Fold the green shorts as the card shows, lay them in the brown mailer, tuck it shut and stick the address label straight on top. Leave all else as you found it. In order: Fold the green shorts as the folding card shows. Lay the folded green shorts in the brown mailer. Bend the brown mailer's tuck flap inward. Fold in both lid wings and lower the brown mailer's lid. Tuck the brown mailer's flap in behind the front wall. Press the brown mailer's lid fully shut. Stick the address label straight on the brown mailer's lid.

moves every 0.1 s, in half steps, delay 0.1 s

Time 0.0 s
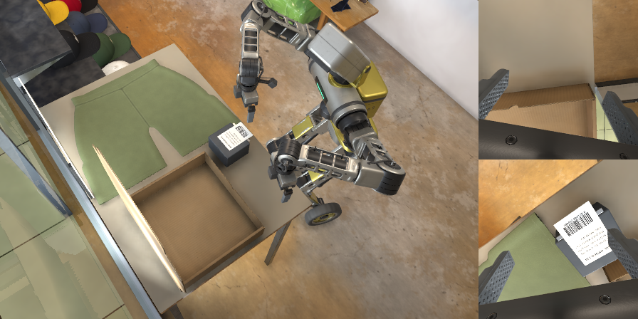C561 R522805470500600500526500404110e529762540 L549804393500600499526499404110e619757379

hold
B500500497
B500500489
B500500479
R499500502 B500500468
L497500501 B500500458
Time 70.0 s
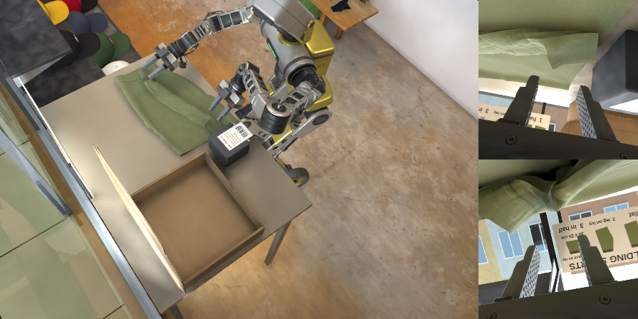C561 R423829526423530444558500419045e490845617 L494830478443571459558500419044e543769435

R519492513509500486500 L511494510508500490500
R523488519513500481500 L514490515511500487500
R529484521516500478500e480472495 L515486518512500485500e513486500
R532478524516500478500 L519482519512500483500
R536474525516500478500 L519480519512500483500
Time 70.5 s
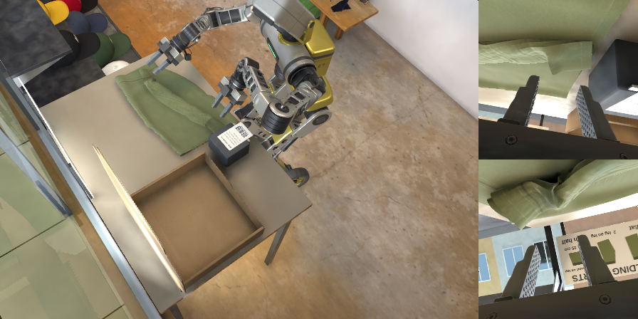C561 R429827530428546448558500419045e486839617 L497828482451579464558500419044e545767434

R535476527515500482500 L517480519510500484500
R530480523512500485500 L514484515508500488500
R522484516508500488500 L511488512507500492500
R516488510505500491500 L507490509505500493500
R509494505
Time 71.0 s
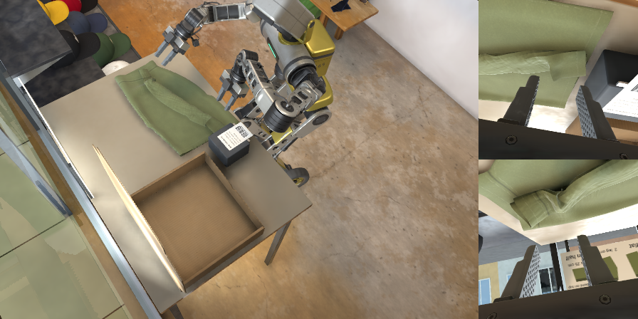C561 R437821537437563455558501419045e481832617 L501824486461588472558500419044e547765434

hold
hold
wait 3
R499500497
hold
hold
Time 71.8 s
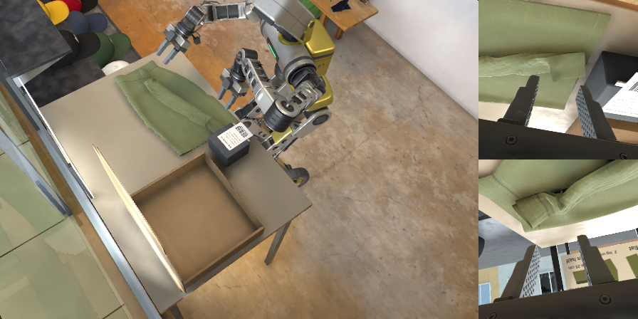C561 R438820537438564455558500419045e481831617 L502823487463589473558499419044e547765435

hold
R495500496501500498503 L494500498503498499503
R493502491504500495508 L489500496503498497508
R488502485508500490500 L481502493506496496500
R483502481508500488509 L473502493509492493509
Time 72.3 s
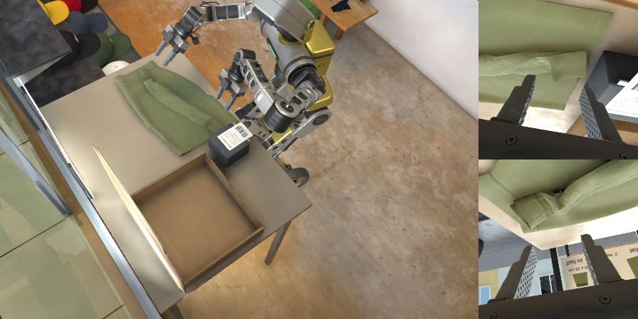C561 R437820536440567457559500419053e480830615 L500823486464590474559500419052e547765434

R480506474512500483500e477462469 L465504490510490489500
R476508472516502480509e474450465 L462506489513488488509
R476506472516502478500e477454456 L462508489514488486500
R478508471516500478509e481456451 L462508489514488486509
R480508474516500478500e484448456 L461508491515486486500
